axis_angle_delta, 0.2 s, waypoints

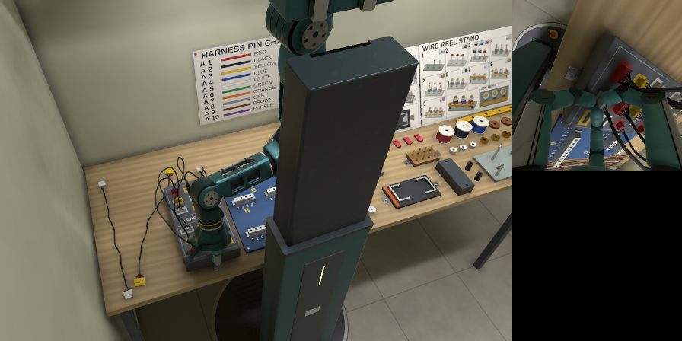R 38 232 831, 27 1 -96, 96 -3 27, 12, tips 0 -11 137, 14 8 138, -14 8 138. Base. Camera -630 386 1924, 61 -26 -75, -38 -93 2

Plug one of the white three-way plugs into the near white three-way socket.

position: 0.0 0.0 -0.8; rotation: -0.90 0.42 0.16 0.5; gripper: 0.9; thumb: 0.0 0.0 0.0; index: -2.6 -1.5 -2.7; middle: 2.6 -1.5 -2.5
base: 0.0 0.0 0.0
